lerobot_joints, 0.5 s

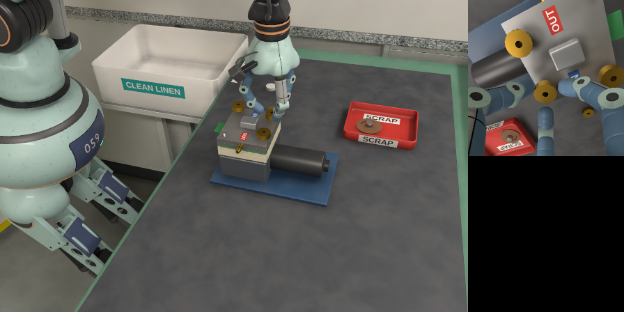R joints 2 24 99 1 48 -122, 489 -16 144, 1 0 -100, -49 87 0, 31, tips 0 -23 146, 21 12 147, -20 12 147. Torso joints 258. Base. Camera 595 -674 603, -21 73 -66, 97 23 -6
{"j1.pos": 2.0, "j2.pos": 24.0, "j3.pos": 98.9, "j4.pos": 0.7, "j5.pos": 48.1, "j6.pos": -122.0, "grip.pos": 22, "thumb_x.pos": 0.0, "thumb_y.pos": -23.3, "thumb_z.pos": 146.2, "index_x.pos": 20.7, "index_y.pos": 11.6, "index_z.pos": 146.5, "middle_x.pos": -20.2, "middle_y.pos": 11.5, "middle_z.pos": 146.9, "t1.pos": 258.3, "forward.pos": 0.0, "left.pos": 0.0, "turn_left.pos": 0.0}

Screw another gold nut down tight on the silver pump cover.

{"j1.pos": 1.9, "j2.pos": 24.6, "j3.pos": 99.3, "j4.pos": 0.7, "j5.pos": 47.0, "j6.pos": -167.9, "grip.pos": 22, "thumb_x.pos": 0.0, "thumb_y.pos": -23.5, "thumb_z.pos": 146.6, "index_x.pos": 20.6, "index_y.pos": 11.8, "index_z.pos": 146.4, "middle_x.pos": -20.1, "middle_y.pos": 11.4, "middle_z.pos": 147.0, "t1.pos": 258.2, "forward.pos": -0.1, "left.pos": -0.1, "turn_left.pos": 0.0}
